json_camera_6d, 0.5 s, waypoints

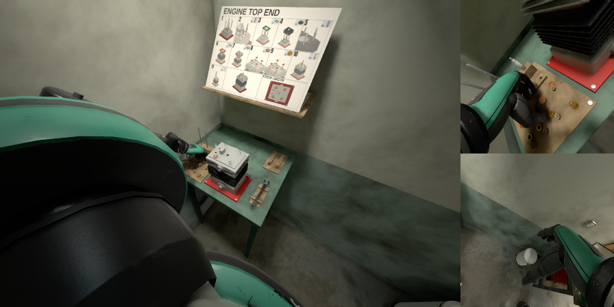R 577 178 27, 1 70 71, 68 -52 51, 96, tips 15 -12 123, 21 106 124, 4 106 125, -13 107 122, -28 104 102. L -163 49 821, 1 70 71, -80 43 -41, 14, tips 17 -26 106, 17 -68 108, 6 -43 74, -10 -40 66, -21 -39 60. Base. Head 43 45. Camera 641, -1 -70 -71
{"right": {"position": [0.577, 0.178, 0.027], "rotation": [-0.731, -0.482, 0.483, 0.682, -0.523, 0.511], "gripper": 0.096, "thumb": [0.015, -0.012, 0.123], "index": [0.021, 0.106, 0.124], "middle": [0.004, 0.106, 0.125], "ring": [-0.013, 0.107, 0.122], "little": [-0.028, 0.104, 0.102]}, "left": {"position": [-0.163, 0.049, 0.821], "rotation": [0.596, 0.569, -0.567, -0.803, 0.430, -0.412], "gripper": 0.014, "thumb": [0.017, -0.026, 0.106], "index": [0.017, -0.068, 0.108], "middle": [0.006, -0.043, 0.074], "ring": [-0.010, -0.040, 0.066], "little": [-0.021, -0.039, 0.060]}, "base": [0.000, 0.000, 0.000], "head": [0.751, 0.784]}

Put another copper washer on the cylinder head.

{"right": {"position": [0.578, 0.178, 0.027], "rotation": [-0.731, -0.482, 0.483, 0.682, -0.523, 0.511], "gripper": 0.096, "thumb": [0.015, -0.012, 0.123], "index": [0.021, 0.106, 0.124], "middle": [0.004, 0.106, 0.125], "ring": [-0.013, 0.107, 0.122], "little": [-0.028, 0.104, 0.102]}, "left": {"position": [-0.163, 0.063, 0.834], "rotation": [0.588, 0.577, -0.567, -0.809, 0.420, -0.412], "gripper": 0.014, "thumb": [0.017, -0.026, 0.106], "index": [0.017, -0.067, 0.108], "middle": [0.006, -0.043, 0.075], "ring": [-0.010, -0.040, 0.065], "little": [-0.021, -0.039, 0.060]}, "base": [0.000, 0.000, 0.000], "head": [0.751, 0.784]}
